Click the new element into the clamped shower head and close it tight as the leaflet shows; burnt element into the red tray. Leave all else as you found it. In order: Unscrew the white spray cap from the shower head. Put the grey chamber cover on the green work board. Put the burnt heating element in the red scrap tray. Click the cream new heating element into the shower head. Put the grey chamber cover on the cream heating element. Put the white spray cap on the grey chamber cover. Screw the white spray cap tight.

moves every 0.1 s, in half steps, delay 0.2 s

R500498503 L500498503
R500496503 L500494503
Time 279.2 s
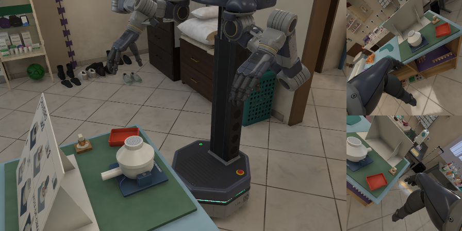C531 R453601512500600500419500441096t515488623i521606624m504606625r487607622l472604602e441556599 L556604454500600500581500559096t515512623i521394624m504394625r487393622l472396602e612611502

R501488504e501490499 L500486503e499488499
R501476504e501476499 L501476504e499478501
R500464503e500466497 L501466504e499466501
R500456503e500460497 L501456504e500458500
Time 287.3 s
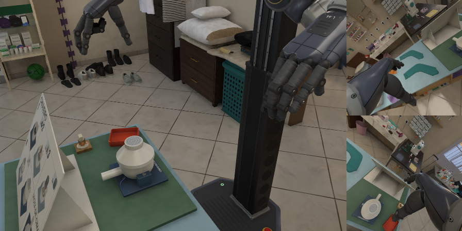C531 R457553427500600500412500453096t515488623i523606624m506606625r490540568l479538563e457508516 L550556355500600500588500547096t515512623i521394624m504394625r487393622l472396602e613563395

Rr500500498l500500498 Li502500500r501552487l503537506
Rl500500498 Li502500500m502500500r502562457l507561486
Lr502541447l506553460
Ll505526456
Lr501501488l501504474
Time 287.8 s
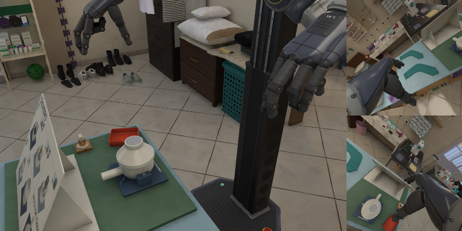C531 R457553427500600500412500453096t515488623i523606624m506606625r490540566l479538561e457508516 L550556355500600500588500547096t515512623i523394624m506394625r489456594l476449600e613563395

Lr500500498l500500492
R501502507t500504501i500493501m500496500 L498496504t500496501i501507501m500504500r500500497l500499495
R498516526t500512501i500485501m500488500 L478490504501492498500t500488501i501515501m500512500
R495536552i501486501m500488500 L453484507504484497500i500514501m500512500
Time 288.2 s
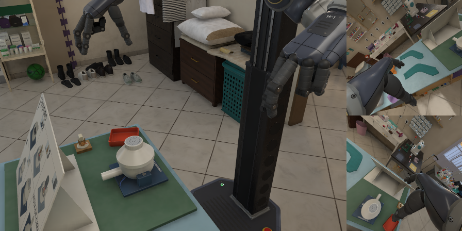C531 R457553427500600500412500453096t515488623i523605624m506606625r490540566l479539560e457508516 L550556355500600500588500547096t515512623i523395624m506394625r490460570l479462563e613563395

R489556576t500513500i501495500m500488500 L427476509505478498500t500488500i500504500m500512500l500500499e466460457
R488568591t500505500i500496500m500495500e477528581 L409468509506474497500t500495500i500503500m500505500e466436448
R490572596t500505500m500495500e484528586 L405466508506470497500i500501500m500501500e463416446
R491574597t500508500i500496500r500500499l500501499e489532589 L405468508508468498500t500492501i500506500m500503500r500500499l501500499e449416450
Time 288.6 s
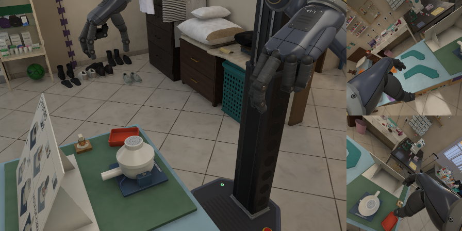C531 R455563439500600500412500453074t515502624i524591626m506592625r490540566l479539560e452513530 L538552356501600504581496558075t515498624i524408626m506408625r490460566l479461560e606554386

R492574596t500502500i500499500r500501500e497536591 L408470508508470498500t500499500i500501500m500502500l501500500e428428457
R491574595e503536592 L407468505507470499500t500494500i500501500m500503500l500500499e415440464
R490574596i500501500r500500501e511534594 L404470506507468499500t500503500i500498500m501500500l500501500e409440472
R490574596e519534596 L403472508506468497500t500502500e408426481
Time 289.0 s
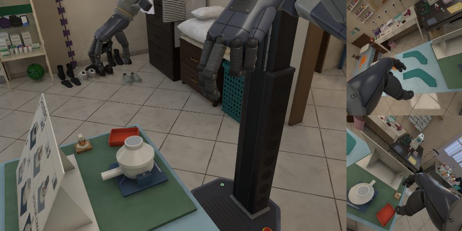C531 R453579460500600500412500453066t515508624i524588626m506589625r490540566l479539559e451521551 L516545357503599511566490575067t515494625i524412626m506411625r490460566l479461560e592537376

R490574596t500499500e527534594 L402476509506470497500m500499500r500500501e405430491
R491574597e536532594 L402478509508470498500e400444501
R492572596e543528589 L403484508508468498500l500499500
R492568588e546524579 L403488508506468497500
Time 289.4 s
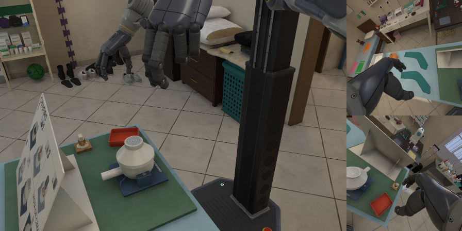C531 R450596481500600500412500453068t515506624i524588626m506588625r490540566l479539559e457528572 L494540357502598518546483587069t515495625i524411626m507411625r490460566l479462560e571522374

R493554569e540518562 L403490508506468497500
R497536548e529510540 L404494506508468498500
R500518525500500500500 L410498504505472498500
R501506507 L417500503505474498500
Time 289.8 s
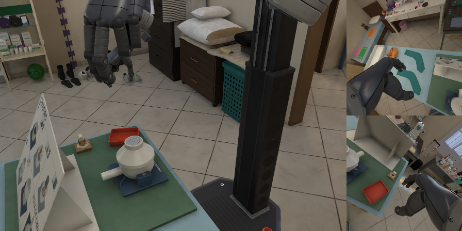C531 R448610498500600500412500453068t515506624i524588626m506588625r490540566l479539559e466532586 L472537359500597525522476595069t515495625i524411626m506411625r490460566l478461560e546514380

L433500503505478498500
R502498501 L452500502503482499500
L474500502500490500500
hold
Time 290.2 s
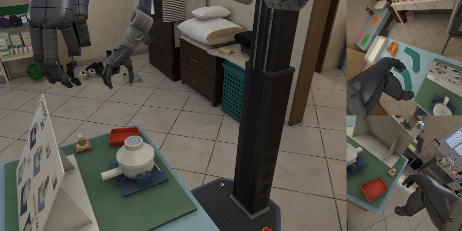C531 R447612500500600500412500453068t515506624i524588626m506588625r490540566l479539559e466532587 L454537359497596529504471596069t515495625i524411626m506411625r490460566l478461560e525508395

hold
hold
hold
hold
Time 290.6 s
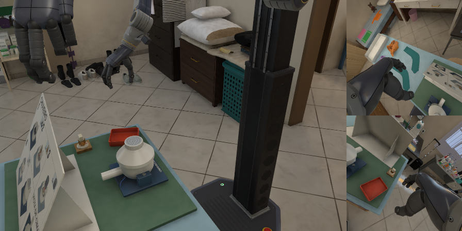C531 R447611500500600500412500453068t515506624i524588626m506588625r490540566l479539559e466532587 L451537359496596529501471596069t515495625i524411626m506411625r490460566l478461560e524507397

hold
L506500506
L507500504
hold
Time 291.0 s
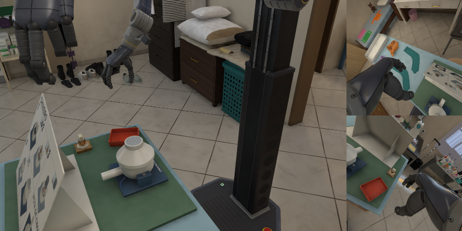C531 R447612500500600500412500453068t515506624i524588626m506588625r490540566l479539559e466532587 L451537359496596529501471596069t515495625i524411626m506411625r490460566l478461560e524508396

hold
hold
L506514514498516504500
L509530530496532507500
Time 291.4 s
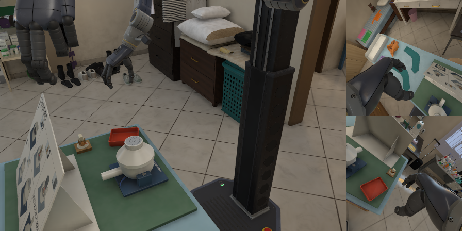C531 R447611500500600500412500453068t515506624i524588626m506588625r490540566l479539559e466532587 L452537359496596529501471596069t515495625i524411626m506411625r490460566l478461560e524508396

R504498497 L514542537495542509500
R504498497 L516552547494556511500
L517560557493566512500
L517568566493574514500
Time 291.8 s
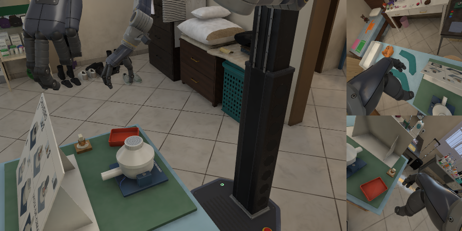C531 R447611500500600500412500453068t515506624i524588626m506588625r490540566l479539559e466532587 L453545366498597526527475593069t515495625i524411626m506411625r490460566l478461560e537520384

L517576575493584517500e565590476
L520582578492590519500e565588485
L521582577491590518500e558588497
L520580574491590518500e546582506
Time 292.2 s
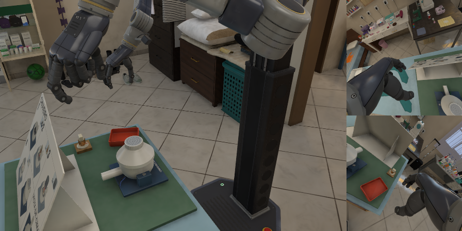C531 R447611500500600500412500453068t515506624i524588626m506588625r490540566l479539559e466532587 L456561381501598520578487562069t515495625i524411626m506411625r490460566l478461560e551539378

L519578571491590518500e535574514
L517578570493590514500e519564519
L517578570494592508500e498548521
L516578567495592504500e479536523
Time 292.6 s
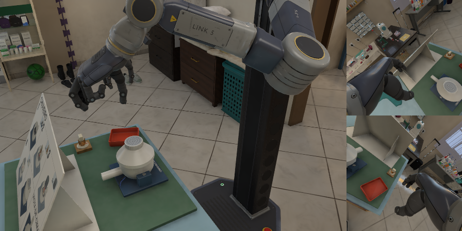C531 R447611500500600500412500453068t515506624i524588626m506588625r490540566l479539559e466532587 L460579396499599512600501498069t515495625i524411626m506411625r490460566l478461560e560556381

L515576567495592504500e466526525
L515574565493594505500e455518526
L516572563493594505500e446508526
L516572563494592506500e437504530
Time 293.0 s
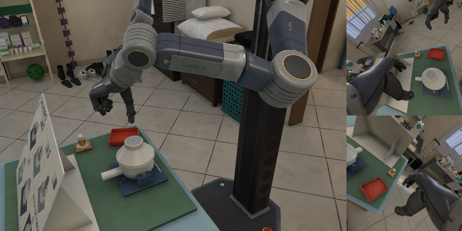C531 R447611500500600500412500453068t515506624i524588626m506588625r490540566l479539559e466532587 L463596411502600507574503433069t515495625i524411626m506411625r490460566l478461560e553562386

L516570560494592506500e431500536
L514568550495592504500e424494541
L511562535496588503500e419486545
L506548519498574504500
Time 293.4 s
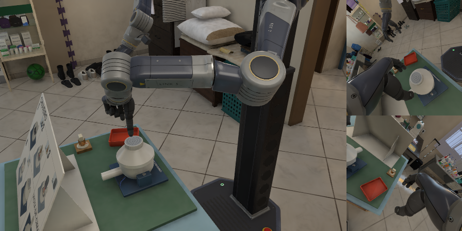C531 R447611500500600500412500453068t515506624i524588626m506588625r490540566l479539559e466532587 L466612425501600501513501401069t515495625i524411626m506411625r490460566l478461560e539562394

L503530506499554502500
L504516500500530500500
L503504499500512500500
hold
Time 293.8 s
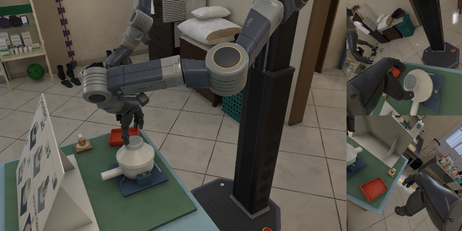C531 R447612500500600500412500453068t515506624i524588626m506588625r490540566l479539559e466532587 L466622428500600500464500407069t515495625i524411626m506411625r490460566l478461560e527560401

hold
hold
hold
hold
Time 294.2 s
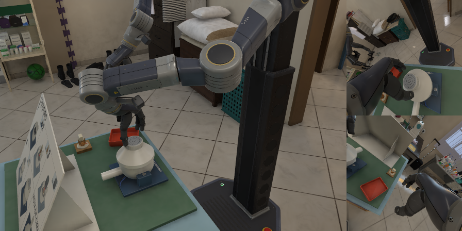C531 R447611500500600500412500453068t515506624i524588626m506588625r490540566l479539559e466532587 L466622428500600500461500408069t515495625i524411626m506411625r490460566l478461560e527560401

R504498500
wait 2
L505512498t500499500m500502500
L507524499t500491500i500509500m500510500
L506528501t500489500i500511500m500512500
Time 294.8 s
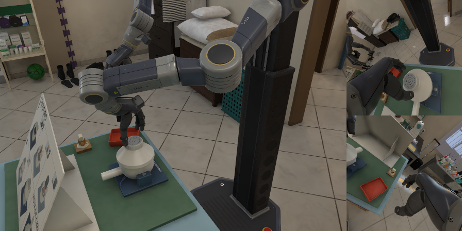C531 R447611500500600500412500453068t515506624i524588626m506588625r490540566l479539559e466532587 L466622428500600500461500408069t515495625i524411626m506411625r490460566l478461560e527560402

L504524500t500490500i500511500m500512500
L502514501t500501500i500506500m500505500
Lt500503500i500505500m500499500
L504502500499498502500t500494499i500504499m500504499r500500499
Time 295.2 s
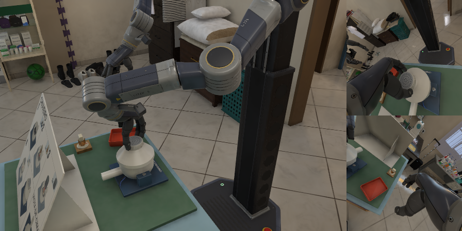C531 R447611500500600500412500453068t515506624i524588626m506588625r490540566l479539559e466532587 L467628428500600500461500408051t515488625i524422626m506422626r490460566l478461560e527562403

L503500499t501475496i499511498m500512497r500500497l501500498
L503500499500496500500t503460490i498519496m499519494
L503498499500492500500t504456487i498522495m499521493r500500497l501500497
L503498499500482500500t504455486i497524494m499523492r500500497
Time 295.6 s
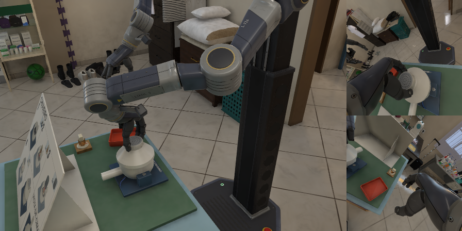C531 R447611500500600500412500453068t515506624i524588626m506588625r490540566l479539559e466532587 L467629428500600500462500407048t515488624i524424625m506424625r490460565l479461558e527562403

L502498501500470500500m500523492r500500497l501500498e525508484
L502498501499450502500t507456486r500500497l500500498
L500498500501428503500t510459488i497521495m499522493r500500497l500500498
L500500500502408501500t512463490i497518495m499519494l500500498e589542473
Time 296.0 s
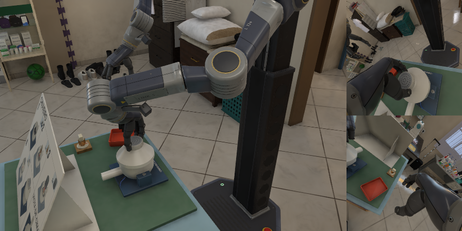C531 R447611500500600500412500453068t515506624i524588626m506588625r490540566l479539559e466532587 L467629428501600499479499402047t510487624i525426625m506424625r490460561l479460556e534565399

L501500498500398500500t511467492i497516496m499517495r500499497l500499498
L504500497498396499500t508471494i498515497m500515496l500499498
L505500498500398500500t505474495i498515497l500499498
L507502499499400502500t503474495r500499499
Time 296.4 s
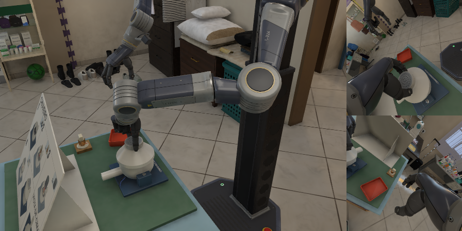C531 R447611500500600500412500453068t515506624i524588626m506588625r490540566l479539559e466532587 L466628428501600500547499412047t516487624i524424625m506424625r490460558l479460553e554575395

L508500502500402500500t503473495i498516497l500499499
L508500502500402500500t503470493i498518496m500517495r500499499
L508500502498400499500t504465491i498520495m500519494r499499499
L508500502498398499500t505464490i497522494m500521493r499499499e496548572
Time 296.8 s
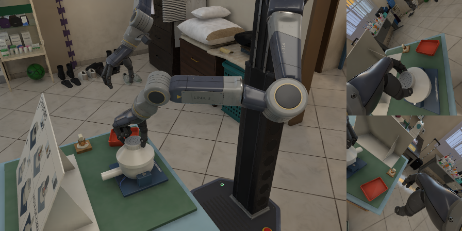C531 R447611500500600500412500453068t515506624i524588626m506588625r490540566l479539559e466532587 L466628428500600500595500469048t515486624i524424626m506423626r490459557l478459551e567586404

L507500504499396497500t505462489i497523494m500522493r500499499e473534563
L507500504499394497500e449516550
L507500504498392499500r500499500e429500535
L507500504498392499500t504464490i497522494m499521493e412488526
